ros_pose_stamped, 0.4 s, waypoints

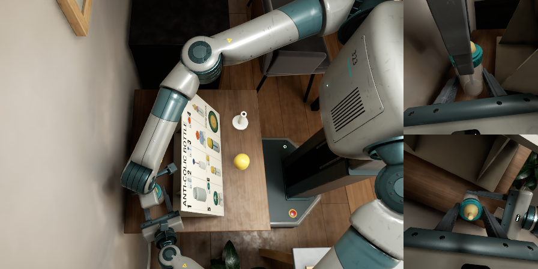R 634 180 131, 0 -1 -100, -29 96 -1, 61. L 635 176 56, 30 -82 -50, -94 -34 0, 61. Base. Camera 501 321 1068, -4 -35 -94, -100 1 4
right_pose: {position: {x: 0.6335, y: 0.1801, z: 0.1306}, orientation: {x: -0.149, y: 0.989, z: -0.003, w: 0.002}}
right_gripper: {position: 0.0609}
left_pose: {position: {x: 0.6355, y: 0.1756, z: 0.0556}, orientation: {x: 0.708, y: -0.497, z: 0.411, w: 0.288}}
left_gripper: {position: 0.0610}
base: {forward: 0.0000, left: 0.0000, turn_left: 0.000}

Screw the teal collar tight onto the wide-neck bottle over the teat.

right_pose: {position: {x: 0.6333, y: 0.1798, z: 0.1301}, orientation: {x: 0.344, y: 0.939, z: 0.001, w: 0.003}}
right_gripper: {position: 0.0559}
left_pose: {position: {x: 0.6358, y: 0.1754, z: 0.0550}, orientation: {x: 0.708, y: -0.497, z: 0.411, w: 0.287}}
left_gripper: {position: 0.0545}
base: {forward: 0.0000, left: 0.0001, turn_left: 0.000}
